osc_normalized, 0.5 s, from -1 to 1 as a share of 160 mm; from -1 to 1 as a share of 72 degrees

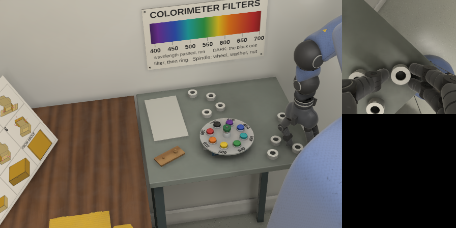R 493 -234 22, 0 0 -100, -95 -31 0, 35, tips 0 -29 177, 15 28 178, -15 28 178. Camera -438 681 1226, 69 -33 -64, -47 -88 -5

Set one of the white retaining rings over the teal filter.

[-0.001, -0.001, -0.005, 0.000, 0.000, 0.000, 0.68, 0.000, 0.030, 0.004, 0.000, -0.032, 0.000, 0.000, -0.032, 0.000]
